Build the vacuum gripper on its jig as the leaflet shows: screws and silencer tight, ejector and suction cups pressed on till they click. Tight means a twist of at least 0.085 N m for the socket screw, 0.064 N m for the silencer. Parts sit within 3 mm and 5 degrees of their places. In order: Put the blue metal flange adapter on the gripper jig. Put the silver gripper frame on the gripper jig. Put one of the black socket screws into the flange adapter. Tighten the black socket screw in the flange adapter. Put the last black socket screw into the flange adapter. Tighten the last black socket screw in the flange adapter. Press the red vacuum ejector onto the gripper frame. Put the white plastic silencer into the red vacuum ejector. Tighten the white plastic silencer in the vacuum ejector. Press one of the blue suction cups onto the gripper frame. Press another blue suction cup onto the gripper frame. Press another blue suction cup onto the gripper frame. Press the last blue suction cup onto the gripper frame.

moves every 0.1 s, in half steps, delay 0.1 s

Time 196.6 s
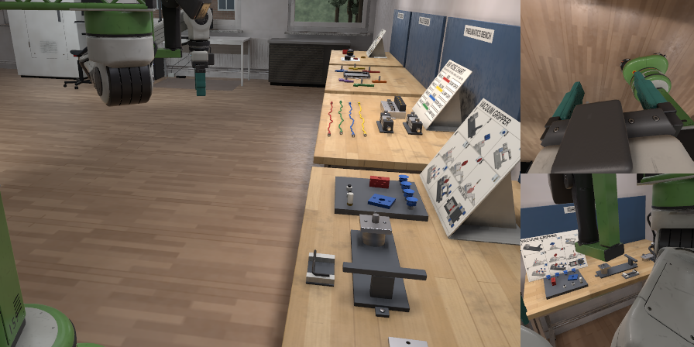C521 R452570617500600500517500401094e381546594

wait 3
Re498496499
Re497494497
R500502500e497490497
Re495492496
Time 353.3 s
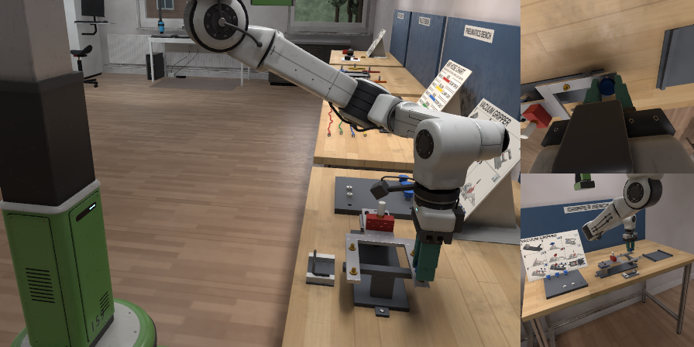C521 R572608417500600500483500401028e560552499

hold
hold
R500506500
R500498500
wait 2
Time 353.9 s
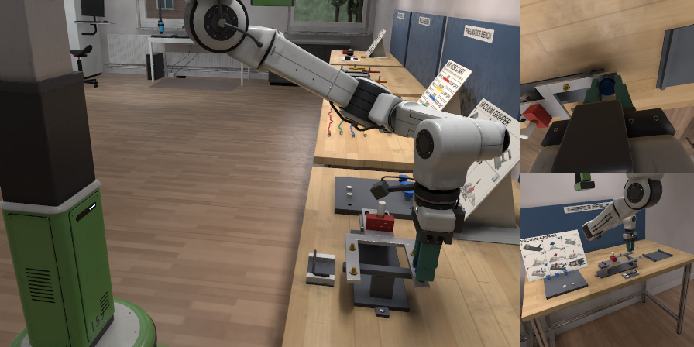C521 R572608417500600500483500401028e560552499

R500498500500500500514
R500498500500500500512
hold
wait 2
R500498500
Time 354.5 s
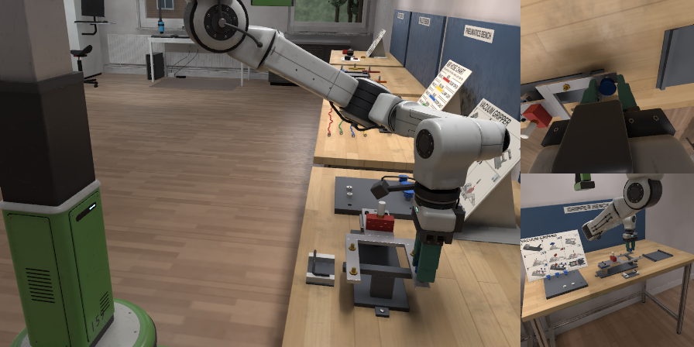C521 R572608417500600500483500401040e560552499

hold
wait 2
R500484500
R500470503
R504464522
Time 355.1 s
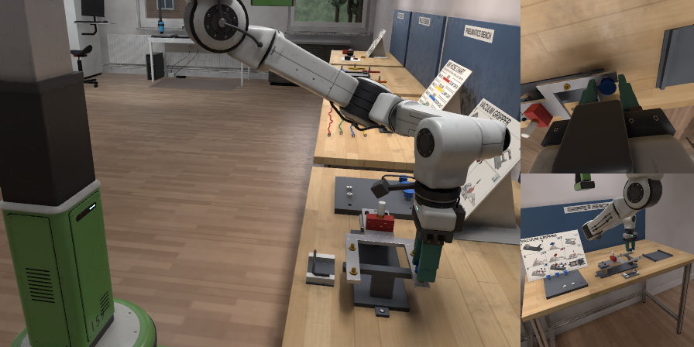C521 R572608417500600500483500401040e560551499

R510466546500500500508
R518474574e490484566
R526488595e480486584
R530498614e468490597
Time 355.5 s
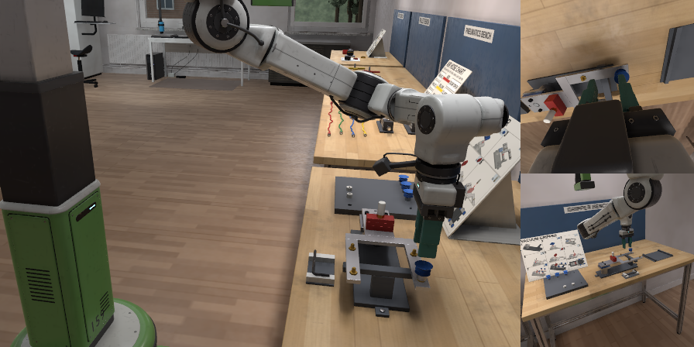C521 R575600427500600500483500401040e560548508

R530502624
R531504628
R534506628e448490590
R534508628e446486583
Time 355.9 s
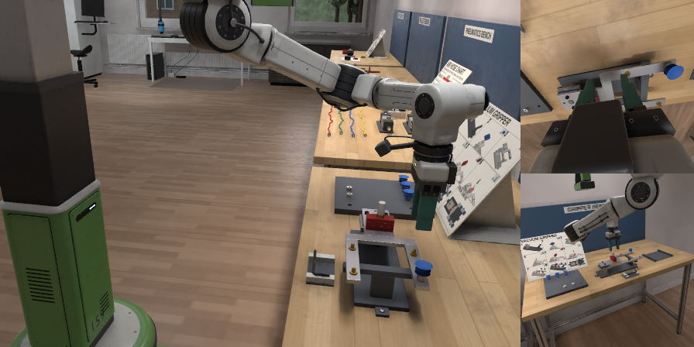C521 R582600452500600499483499401048e551547529

R531510628e445486574
R531512628e445488566
R533514627e447490557
R533514627e452488549
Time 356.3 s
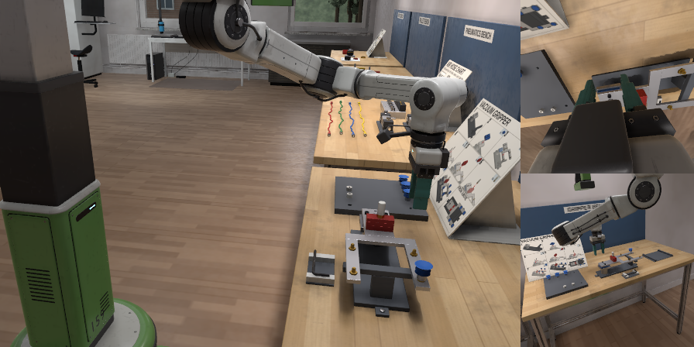C521 R589603480500600499483499401048e539544546

R533516627
R533518627
R531520626
R529520616e477492520
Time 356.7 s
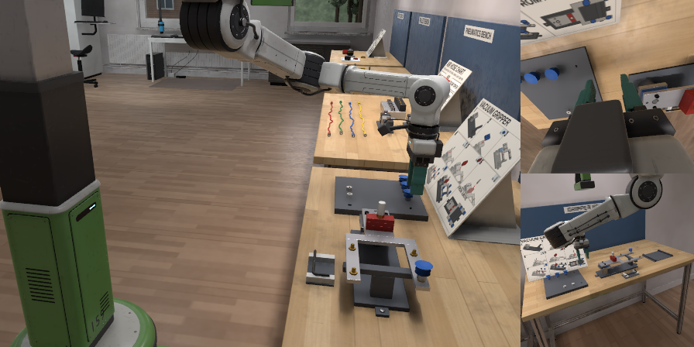C521 R597606507500600499483499401048e530543555

R527520603e485490514
R523520586e492496506
R517520568e496500502
R510520546
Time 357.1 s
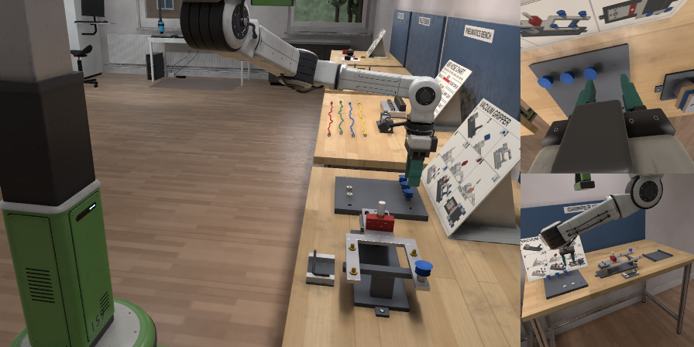C521 R603611530500600499483499401048e526542558

R505516528
R502510513
hold
hold
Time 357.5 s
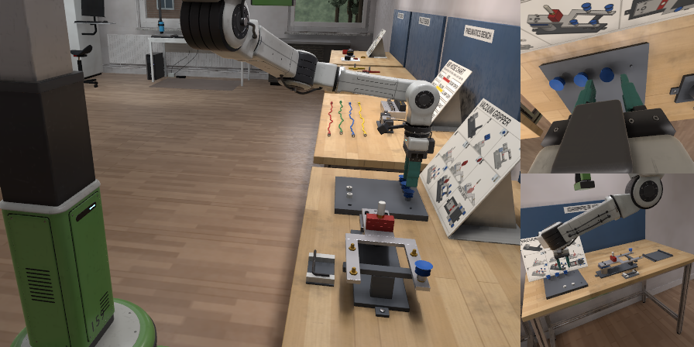C521 R605614537500600499483499401048e526542558

hold
R501516498
R501534498
R498542499
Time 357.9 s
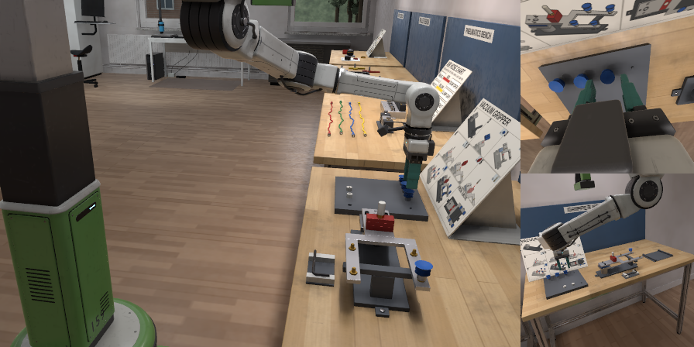C521 R605617537500600500483500401048e526543558

R498538499
R500528500
R500516500500500500460
R500506500501500498460
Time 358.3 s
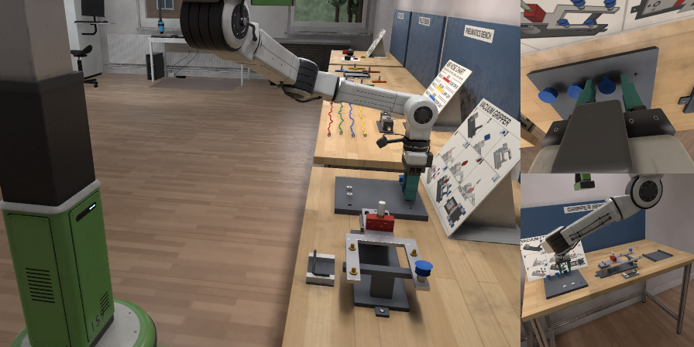C521 R605624537500600500483500401048e526547555

R500500500501500498460
R500498500500500500500
R500498500500500500460
hold
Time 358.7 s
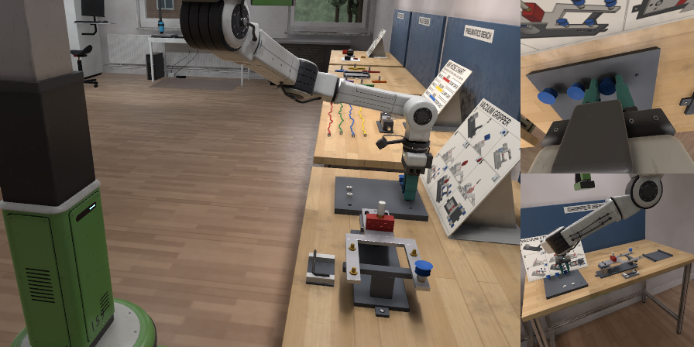C521 R605625537500600500483500401029e526548555

hold
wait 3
R500486500
R498470499
R495458485e499478513
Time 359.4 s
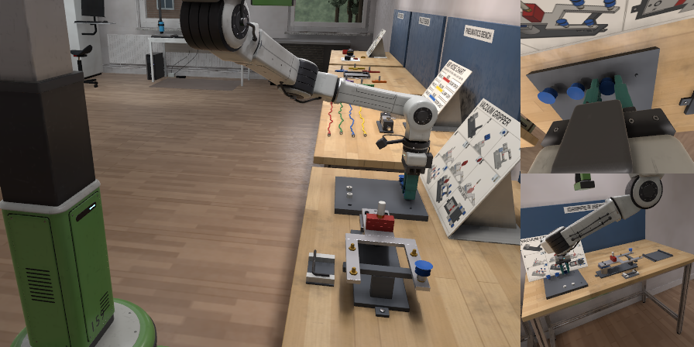C521 R605624537500600500483500401028e526547556

R491456465
R482462439
R476470415499500502500
R472476396e512500492
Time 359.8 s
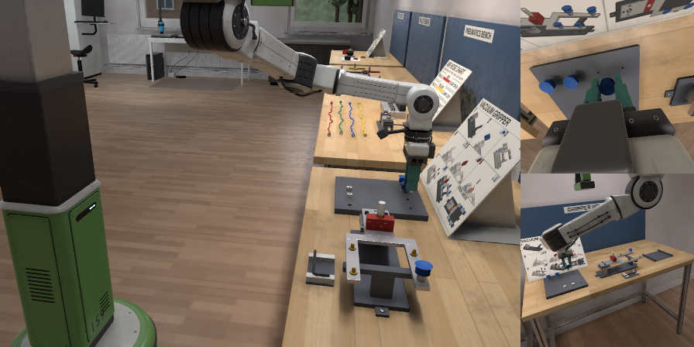C521 R603615530501600500483500401028e525544558

R468476384e520500486
R465476379e526504480
R465478379e532508472
R467480380e537510466
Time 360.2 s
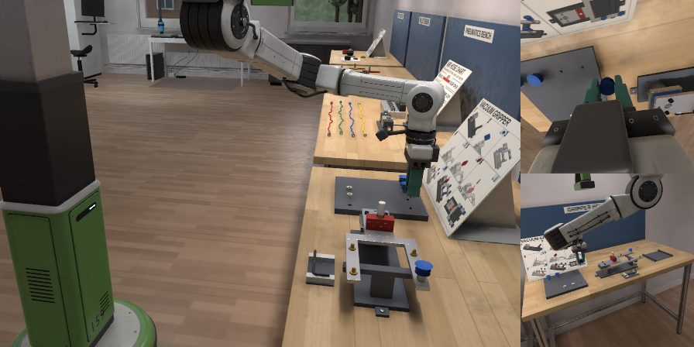C521 R597610509500600500483500401028e529544555

R467482380e544510459
R465484379e548510451
R465484379e552510444
R465484379e553510437
